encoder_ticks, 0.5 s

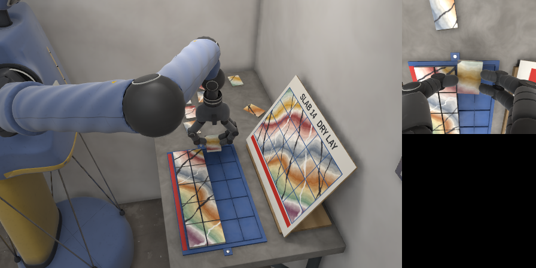R joints 118 36 -115 119 -72 14 170, 663 -158 893, 1 1 -100, 100 1 1, 41, tips 0 -32 159, 15 31 160, -15 31 160. Torso joints 556. Base. Camera 538 -1138 1810, 6 74 -66, 100 -10 -1
3385,2462,739,3406,1228,2213,3985,41,0,-32,159,15,31,160,-15,31,160,556,0,0,2048

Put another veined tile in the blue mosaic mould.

3378,2482,722,3419,1232,2196,3934,26,0,-24,155,15,25,158,-15,25,158,556,0,0,2048
